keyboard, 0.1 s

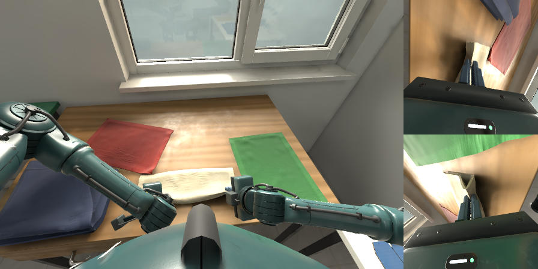R 91 544 268, -26 79 55, 9 59 -80, 4. L -166 542 246, -36 76 54, -9 -60 79, 5. Base. Head 0 46. Camera 1349, 0 72 70, 100 0 0

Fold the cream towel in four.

R> f4 s5 i1 x3 L> d1 f4 s5 i1 z2
